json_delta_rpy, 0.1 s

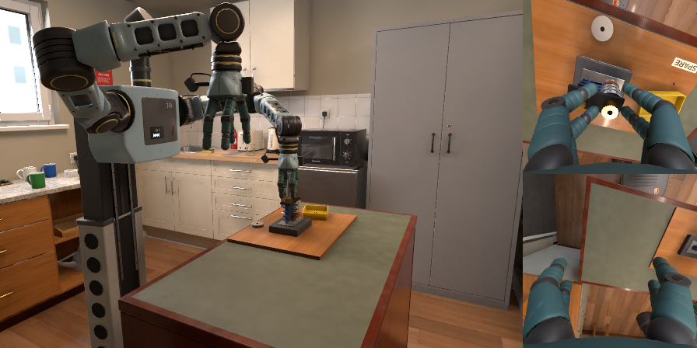R 481 -339 1200, 0 0 -100, 0 100 0, 112, tips 19 -66 131, 19 66 131, -19 66 131, -19 -66 131. L 516 102 991, 0 0 -100, -6 100 0, 33, tips 19 25 131, 19 -24 131, -19 -24 131, -19 24 131. Base. Camera 737 -995 1253, -27 95 -18, 96 27 -1

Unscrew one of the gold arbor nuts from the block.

{"left": {"position": {"x": 1.1, "y": 3.7, "z": -0.1}, "rotation": {"roll": 0.0, "pitch": 0.0, "yaw": -11.7}, "thumb": {"thumb_x": 0.0, "thumb_y": -0.9, "thumb_z": 0.5}}}
